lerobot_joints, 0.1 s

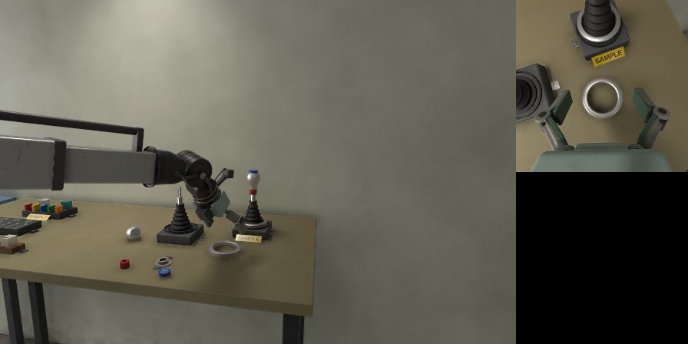R joints 25 82 142 142 13 -47 -22, 852 -329 66, 59 -9 -80, -15 -99 0, 96. Torso joints 656. Camera 108 -690 368, 92 34 -18, 35 -94 1
{"j1.pos": 24.7, "j2.pos": 81.7, "j3.pos": 141.7, "j4.pos": 141.7, "j5.pos": 13.0, "j6.pos": -46.8, "j7.pos": -21.8, "grip.pos": 100, "t1.pos": 656.4}

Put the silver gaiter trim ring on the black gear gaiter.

{"j1.pos": 24.6, "j2.pos": 79.8, "j3.pos": 144.0, "j4.pos": 144.0, "j5.pos": 13.3, "j6.pos": -45.0, "j7.pos": -22.2, "grip.pos": 100, "t1.pos": 656.3}
